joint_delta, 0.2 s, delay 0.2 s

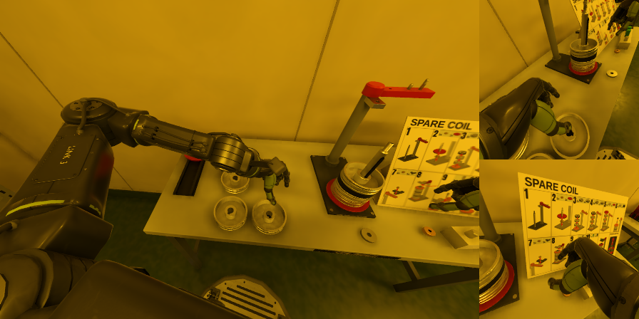R joints 64 92 -66 115 64 -46 69, 477 -422 134, 27 31 -91, 88 -47 10, 29, tips 15 16 124, 15 77 126, 6 43 74, -10 41 66, -22 40 59. L joints 95 40 -99 129 56 -50 89, 382 -13 116, -16 -40 -90, -92 39 -1, 40, tips 15 -9 125, 15 -84 125, 7 -44 74, -10 -40 66, -21 -39 60. Torso joints 284. Base. Head 17 45. Camera 98 22 515, 67 21 -71, 30 -95 0

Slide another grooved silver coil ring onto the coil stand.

R500500500500501500499499t500500500i500500500m500500499r500500500l500500500 L412534473558354478560501t500501500m500500499r500500499l500500500 B500500500
